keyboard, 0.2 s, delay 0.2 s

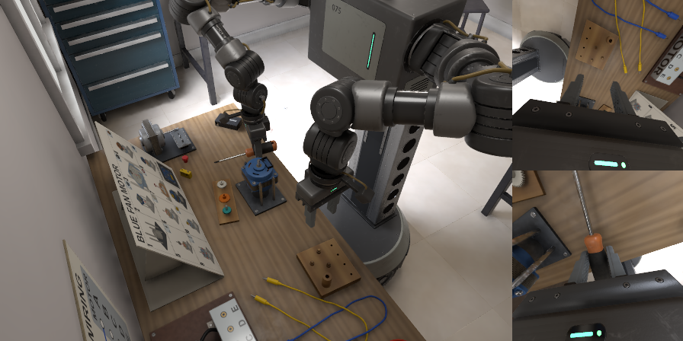R -39 853 871, 4 100 -7, -24 8 97, 32. L 106 684 496, 0 100 0, -82 0 -57, 50. Base. Camera 895, -4 74 68, 100 5 0

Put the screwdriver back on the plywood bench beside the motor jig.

R> a1 f7 i1 q2 x5
